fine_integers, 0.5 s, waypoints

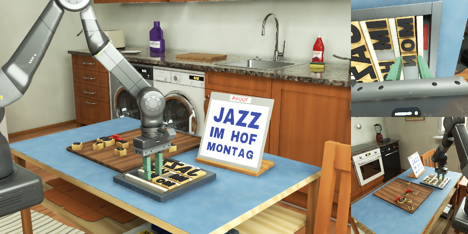R 429 -316 42, 0 0 -100, -100 0 0, 33. Base. Camera -381 -1232 530, 68 69 -25, 71 -71 -1
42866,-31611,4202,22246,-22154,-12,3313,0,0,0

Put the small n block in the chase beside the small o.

42868,-31909,3485,22248,-22155,-38,4814,-19,-19,-1
